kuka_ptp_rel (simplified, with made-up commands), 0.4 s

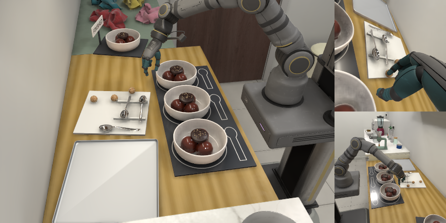R joints 9 33 -28 89 59 60 -98, 527 -153 88, 0 0 -100, 81 59 0, 21, tips 13 16 104, 13 63 106, 5 36 62. Torso joints 488. Base. Camera 623 815 697, -12 -76 -64, -99 16 0

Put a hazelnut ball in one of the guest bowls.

PTP_REL {A1 0.25, A2 7.81, A3 2.75, A4 -7.81, A5 1.54, A6 -2.31, A7 2.46}
GRIP(19.3)
SET_thumb({thumb_x 0.0, thumb_y 0.2, thumb_z 0.3})
SET_index({index_x 0.1, index_y -1.2, index_z -0.4})
